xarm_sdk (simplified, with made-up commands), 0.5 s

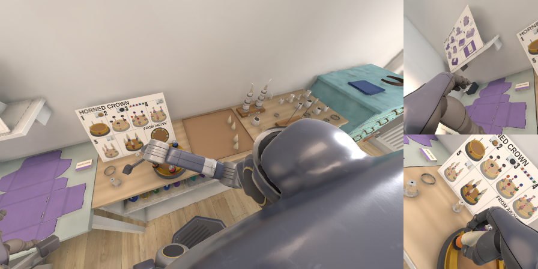R 475 -39 111, 0 1 -100, 100 7 0, 20, tips 15 28 124, 24 62 126, 6 62 125, -10 43 56, -22 42 51. L 400 329 263, 54 17 -83, -79 -24 -56, 96, tips 15 12 123, 21 -106 124, 4 -106 125, -13 -107 122, -28 -104 102. Base. Head -37 52. Camera 93 -45 696, 50 -37 -78, -60 -80 0
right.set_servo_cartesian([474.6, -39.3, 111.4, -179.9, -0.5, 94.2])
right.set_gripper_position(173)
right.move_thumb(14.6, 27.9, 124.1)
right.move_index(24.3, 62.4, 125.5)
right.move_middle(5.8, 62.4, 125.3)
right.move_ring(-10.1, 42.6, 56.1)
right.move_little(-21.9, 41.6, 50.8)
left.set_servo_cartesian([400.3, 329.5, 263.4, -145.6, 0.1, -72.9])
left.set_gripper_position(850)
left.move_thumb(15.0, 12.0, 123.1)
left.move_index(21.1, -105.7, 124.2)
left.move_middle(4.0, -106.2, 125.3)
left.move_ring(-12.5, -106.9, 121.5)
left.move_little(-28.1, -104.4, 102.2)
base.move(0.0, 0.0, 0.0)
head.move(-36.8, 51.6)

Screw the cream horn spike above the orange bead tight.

right.set_servo_cartesian([473.8, -38.2, 111.7, -180.1, 0.0, 62.0])
right.set_gripper_position(52)
right.move_thumb(15.5, 27.9, 124.1)
right.move_index(24.3, 63.3, 125.5)
right.move_middle(5.8, 61.4, 125.2)
right.move_ring(-10.1, 43.1, 55.8)
right.move_little(-21.2, 40.8, 51.4)
left.set_servo_cartesian([400.2, 329.7, 263.4, -145.6, 0.2, -72.9])
